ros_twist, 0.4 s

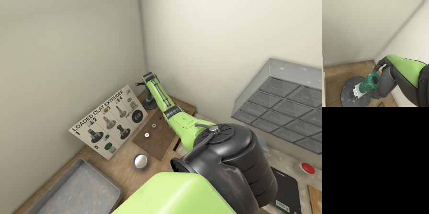R 672 -365 157, 0 0 -100, 85 -52 0, 32, tips 7 13 125, 24 76 125, 6 45 69, -10 42 62. Base. Head -38 52. Camera 110 -47 754, 49 -38 -78, -62 -79 0

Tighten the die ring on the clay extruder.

twist: {linear: {x: 0.000, y: 0.000, z: 0.000}, angular: {x: 0.00, y: 0.00, z: 0.00}}
gripper: {position: 0.001}
thumb: {thumb_x: 0.009, thumb_y: 0.047, thumb_z: 0.000}
index: {index_x: -0.005, index_y: -0.046, index_z: -0.007}
middle: {middle_x: 0.000, middle_y: 0.000, middle_z: 0.000}
ring: {ring_x: 0.000, ring_y: 0.000, ring_z: 0.000}
cmd_vel: {linear: {x: 0.000, y: 0.000}, angular: {z: 0.000}}
head: {pan: 0.00, tilt: 0.00}
